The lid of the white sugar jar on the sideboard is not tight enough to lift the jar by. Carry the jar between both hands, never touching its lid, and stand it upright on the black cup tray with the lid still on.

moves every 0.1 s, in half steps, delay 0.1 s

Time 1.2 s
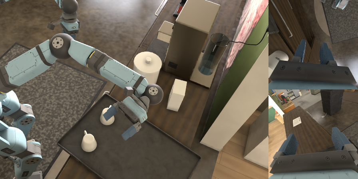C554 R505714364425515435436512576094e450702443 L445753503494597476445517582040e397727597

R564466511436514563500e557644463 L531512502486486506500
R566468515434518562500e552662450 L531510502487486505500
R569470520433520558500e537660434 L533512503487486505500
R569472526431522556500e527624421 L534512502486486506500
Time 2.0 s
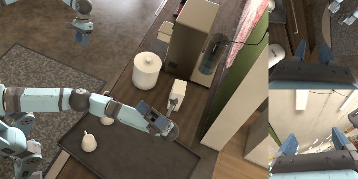C554 R533702375445417503447538575094e467754415 L460759504493589455427527563040e398737598

R530500539447544510500e499520419 L531510505487486505500
R522502535452542502500e498508429 L531512505486486506500
R515502531457540493500e496496439 L531510505486486506500
R511504529463536487500e495494446 L531510505487486505500
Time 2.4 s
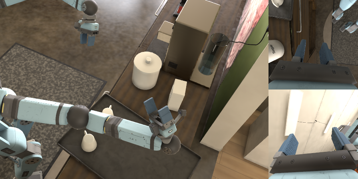C554 R539703383459424551467564569094e467759398 L467761505495583445420529552040e398742598

R508506527467532483500e496490455 L530510503487486505500
R505508524470528480500e497486465 L531510502486484503500
R504508523472524477500e497484465 L531510505486484503500
R502510524474522475500e497488468 L530512506487486505500
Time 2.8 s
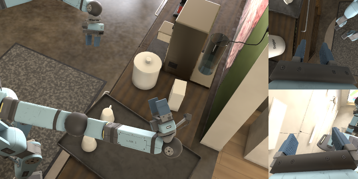C554 R540704389464445575492582556094e466757388 L474763506499577436413531539040e399747598

R501512523476518473500e493488469 L531510505487486505500
R501516523478516471500e495490465 L533508503487484505500
R501518520479512472500e492490468 L531510505487484505500
R501520517481510471500e493486469 L530510503487486505500
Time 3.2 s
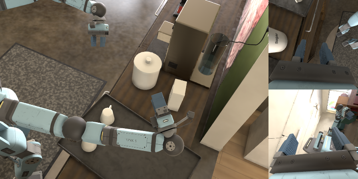C554 R541708395466467588517590540094e465754381 L481765507504571429408531526040e399751597

R499520518482508469500e492486468 L530510503486486503500
R498520520482506469500e492486468 L530510503486484503500
R496520519482504469500e495484473 L531508505487484505500
R496522519483502468500e495484476 L530508503487486505500
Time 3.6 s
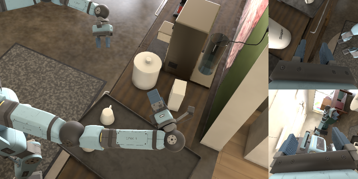C554 R540712399465488593540588526094e464751374 L487767508510563423405530512040e399756596

R498524520483498468500e491478478 L530510503487486505500
R498524520482496469500e494476480 L530510503486484503500e501514496
R495524520482494469500e494476483 L531508505486484503500e500516494
R491524522483492468500e494478483 L530510506489484503500e500514494
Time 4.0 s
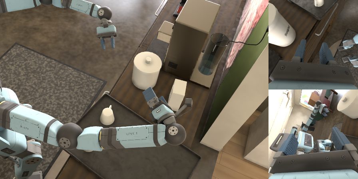C554 R540717403463509593560578517094e463747370 L494769508517556419404527498040e400759594

R492528523483490468500e495476485 L528512505489484503500e501520493
R492528523483486468500e495472490 L530508503486486503500
R491528522483484471500e497470492 L530508503486486503500
R489530523483482471500e497470492 L528508505487484505500
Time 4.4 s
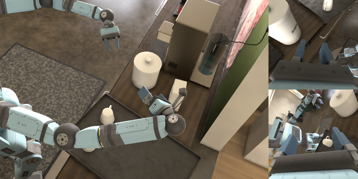C554 R537723408459529586576563514094e461742366 L501772510525548416404523485040e400764592

R487532523483478471500e493470493 L528508505487484505500
R485534522483476471500e494470495 L528508505486484503500
R484540523485472472500e494472497 L528508505487484502500
R482548525486468474500e499470501 L530510506489484503500
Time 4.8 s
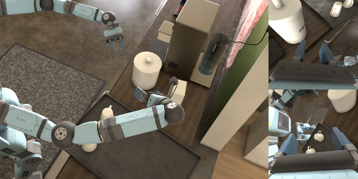C554 R534730413454549574586547522094e460735365 L507773511534540415406518471040e401767590

R483564536495462476500e503484511 L528510505487486505500
R481584553505456480500e509504522 L528508505486486503500
R493596572519466485500e514528529 L530508506487484502500
R512598590534488488500e515552528 L530508506487484502500
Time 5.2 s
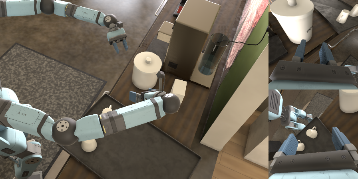C554 R530746423444558559582532547094e461732367 L513775512542533416409512460040e401771588

R530594594541514489500 L528510505487484505500
R541586588542532490500 L526510502487486505500
R547572576539540493500 L523504502487488502500
R547558563534544493500 L521506504490488502500
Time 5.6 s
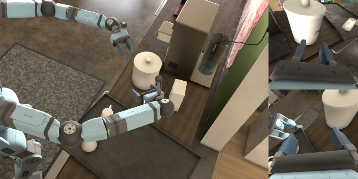C554 R537766443456541580589511543094e463746371 L519777513551526418414505449040e402774585

R544546552527540495500 L520506505493488502500
R538536541523534496500 L516506504493490502500
R531528534517528497500 L510504501493494502500
R525520523513522498500 L510502501494494500500
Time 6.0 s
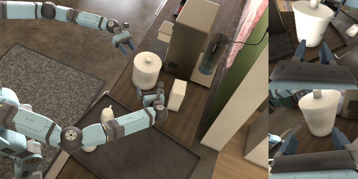C554 R545776454481525595598502519094e462758371 L523778514557522421418501442040e403776583

R515510514507514498500
R504504504 L501500501
hold
hold
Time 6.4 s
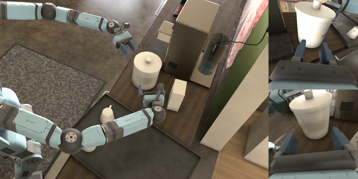C554 R548778456489521597599500511094e462761371 L524778514558521421420500440040e403777582

R500500503 L501500499
R499502513 L508502491
R498504528e506494514 L516504480
R496506543 L524506468
R495506553 L528506461
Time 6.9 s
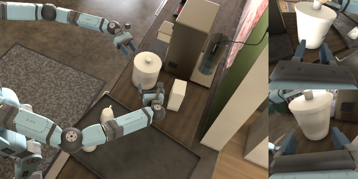C554 R548779460489521597599500511094e462761372 L526779512558521421420500440040e404777579

R493506551 L527504462
R496502543 L524504468
R497500533 L518502475
R497500524 L512500481
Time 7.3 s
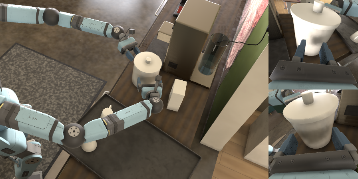C554 R546780470489521597599500511094e464762378 L532780504558521421420500441040e409775568

R494500521501498501500 L511500483500502500500
R492500523501496501500 L509498478
R489502520 L506500481
hold
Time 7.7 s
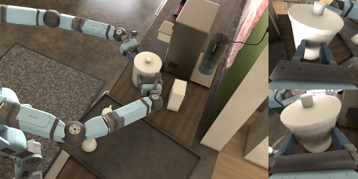C554 R546780474489521597599500511094e464762380 L534780501558520421420500441040e411774563

R488502519
hold
R488500519 L501498482
R488494519 L501492482
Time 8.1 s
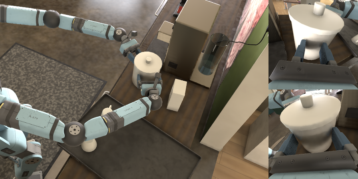C554 R546780474491520598600500509094e464762379 L535780501559520422420500440040e411774563

R488486519 L501482482501506501500
R488468519 L501466482
R485452519 L498452482
R482448519 L496448480
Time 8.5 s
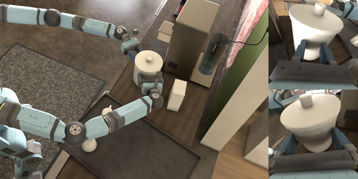C554 R547776474491521597600501509094e464761379 L535776501558521421420499440041e411772563

R482454519 L496454480501504499500
R485470519 L499472480
R488488519
hold
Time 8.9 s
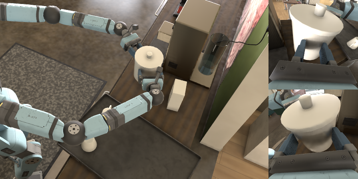C554 R546769474491521597600501509094e464757378 L535769501559520421420500440040e412768565

hold
hold
R480494506 L493494466
R478494491 L490494452
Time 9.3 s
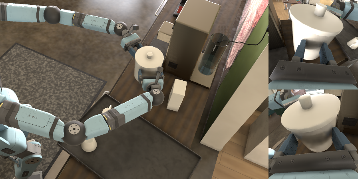C554 R547769473491521597600501509094e464757378 L535769501559520422420499440040e412768565

R475494468499492499500 L486496430501504501500
R471494451e486490454 L481496411500502503500
R468494435497490500500e481490447 L477494396499502501500
R466494428e477492443 L473494388499502501500
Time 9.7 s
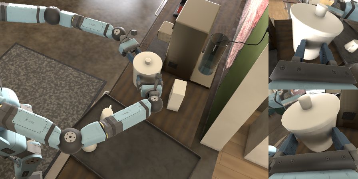C554 R544769462490521597600502510094e462757369 L532769489559521422421498439041e412768563

R463496425499490501500e477494443 L473496385
R463496425499490501500 L473494385499502501500
R463496425497490500500 L472494386499502501500
R462494426497490500500 L472492386499502501500
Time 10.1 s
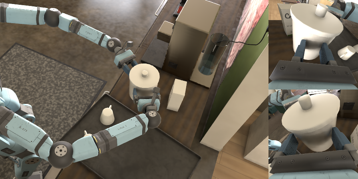C554 R539769441488523597599504511094e455755354 L527769468560520423422495438041e414767558

R461496428497490500500 L471494388
R461496428 L468494388501502501500
R459496429500488500500 L468494388501502501500
R459496429e467490459 L466494389500502500500
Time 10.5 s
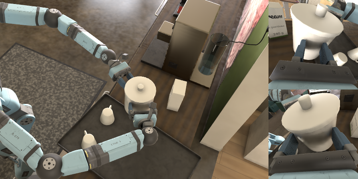C554 R534769420487524596599505512094e447755341 L522769448561520424423494437041e416760549

R457498432 L464494392
R455498436499490499500 L462494397501502499500
R456504448499488499500 L466502408
R462514462 L469514422
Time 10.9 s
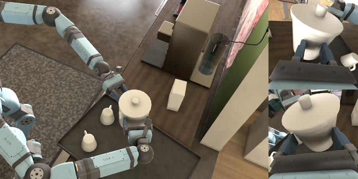C554 R528769401485524596599506514094e439753331 L515769428562520424424494436041e418748537

R471526484 L480524446501502501500
R480530506 L489528465
R485528519 L494524480
R487520523500490497500 L495520485
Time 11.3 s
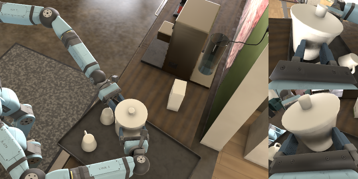C554 R525775394485524596599506514094e435754327 L512775421563520425424494435041e418742529

R487512523 L495512485
R485508522 L495508482
R487508520
L498506482
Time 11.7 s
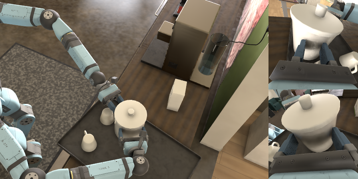C554 R524777394485523596599506514094e435755327 L511778421563519424424493435041e418745529

hold
hold
hold
R492502509 L491500489503502500500
R497502497 L486500500503500500540
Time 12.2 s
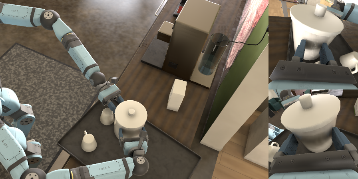C554 R525778394485523596599506514094e435755327 L512778421563519425424493435041e418746529

R501500484 L481500512503500500540
R505496472 L477498525501502501540
R508490453e501488501 L467494541501502501540
R511488439 L459490552501500501529e493434551
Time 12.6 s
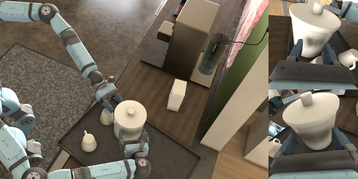C554 R525778392482524595598505518094e436756328 L509778423563520425424494435054e417736530

R512480429 L454480558e489434561
R512474426 L451474558e485434560
R511472436 L458472551
R508474453 L469474536
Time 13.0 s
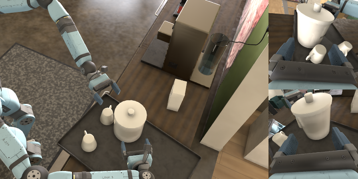C554 R528773376481524595598505518094e437753329 L498774436563520425424494435094e415720542

R506486476 L482484519
L495496506
R501500499
hold
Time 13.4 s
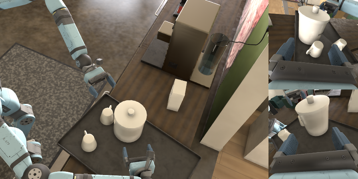C554 R529770370481524595598505518094e438753330 L494770441563521425424494435094e413714547

hold
hold
hold
hold
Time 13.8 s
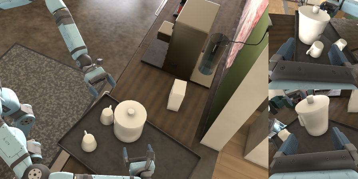C554 R529770370481524595598505518094e438753330 L494770441563521425424494435094e413714547

hold
hold
hold
hold
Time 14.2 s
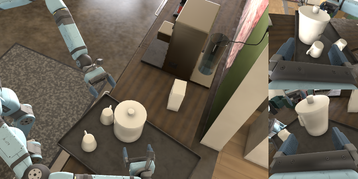C554 R529770370481524595598505518094e438753330 L494770441563521425424494435094e413714547

hold
hold
hold
hold
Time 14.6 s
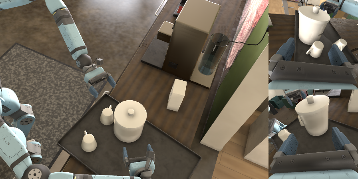C554 R529770370481524595598505518094e438753330 L494770441563521425424494435094e413714547

done
